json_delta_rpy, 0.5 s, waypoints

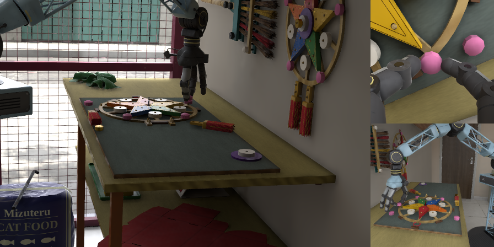R 897 15 64, 0 0 -100, 87 49 0, 25, tips 0 -27 176, 30 95 176, 0 22 178, -30 95 176. Base. Camera -670 -1577 517, 68 69 -25, 72 -69 5

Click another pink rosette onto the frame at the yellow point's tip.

{"arm": {"position": {"x": 0.4, "y": 0.1, "z": -1.9}, "rotation": {"roll": 0.0, "pitch": -0.2, "yaw": 0.0}, "grip": 0.07, "thumb": {"thumb_x": 0.0, "thumb_y": 5.2, "thumb_z": -1.7}, "index": {"index_x": 0.0, "index_y": 0.7, "index_z": 0.1}, "middle": {"middle_x": 0.0, "middle_y": -8.1, "middle_z": -2.9}, "ring": {"ring_x": 0.0, "ring_y": 0.4, "ring_z": -0.2}}, "base": {"forward": 0.3, "left": 0.0, "turn_left": 0.0}}
